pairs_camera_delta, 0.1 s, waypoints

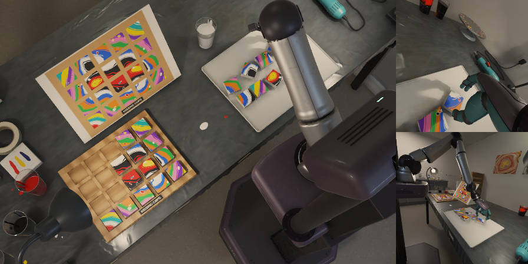R 286 -325 1591, 0 34 94, 35 -88 32, 55, tips 15 15 125, 21 85 126, 4 85 125, -10 42 56, -22 42 51. Base. Camera 1448, 0 -34 -94

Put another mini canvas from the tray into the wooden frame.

position x=+1 y=-1 z=+3 rotation rx=+0.3 ry=+1.2 rz=+2.3 grip=+1 thumb thumb_x=+0 thumb_y=+0 thumb_z=+0 ring ring_x=+1 ring_y=-1 ring_z=+0 little little_x=+0 little_y=+0 little_z=+0 | base forward=+0 left=+0 turn_left=+0.0
